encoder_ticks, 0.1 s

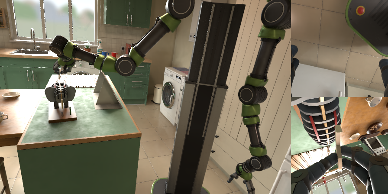R joints 80 32 76 -47 -107 -25, 50 -874 1141, -37 -64 -67, 65 -69 30, 0, tips 0 -9 145, 12 8 146, -12 7 146. L joints 35 -9 40 0 -66 0, 145 266 628, 8 5 -100, -82 -56 -9, 126, tips 0 75 145, 12 -74 147, -12 -74 147. Torso joints 803. Base. Camera 1041 -202 1427, -93 -13 -34, -17 98 9
2960,2408,2912,1513,835,1764,0,0,-9,145,12,8,146,-12,7,146,2447,1951,2503,2044,1298,2043,126,0,75,145,12,-74,147,-12,-74,147,803,0,0,2048

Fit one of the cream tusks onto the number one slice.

2961,2408,2911,1513,836,1764,0,0,11,134,12,-12,135,-12,-12,136,2448,1949,2505,2044,1298,2043,126,0,75,145,12,-74,147,-12,-74,147,803,34,10,2040
